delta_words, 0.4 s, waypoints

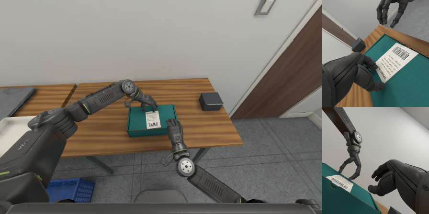R 36 499 300, -23 49 84, -5 -87 49, 20, tips 12 23 104, 18 55 105, 3 55 105, -10 55 102, -23 57 92. L -70 536 421, 0 100 0, -100 0 -8, 41, tips 13 -13 105, 18 -65 105, 3 -67 106, -11 -67 102, -23 -68 92. Base. Head 0 50. Camera 639, 0 77 64, 100 0 0

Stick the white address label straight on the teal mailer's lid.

R right 70 up 20 away 20 tipnear 10 ccw 14 tipright 7 close 1t500501500i500500500m500500500r500500500l500500500 L left 6 down 5 near 5 cw 1t500500500i500500500m500501500r500500500l500500500 B500500500
